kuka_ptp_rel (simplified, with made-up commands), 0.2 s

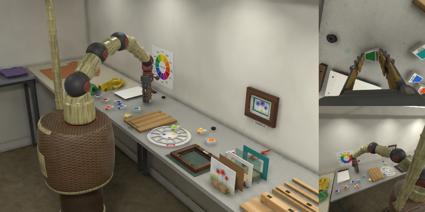R joints -39 58 18 50 0 54 -89, 640 498 854, 0 0 -100, -79 -62 -1, 47. Torso joints 274. Base. Camera -385 -1808 1846, 40 83 -38, 90 -44 0

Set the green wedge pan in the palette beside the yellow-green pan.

PTP_REL {A1 0.04, A2 -0.78, A3 -0.15, A4 0.32, A5 0.00, A6 0.60, A7 -0.04}
GRIP(41.1)
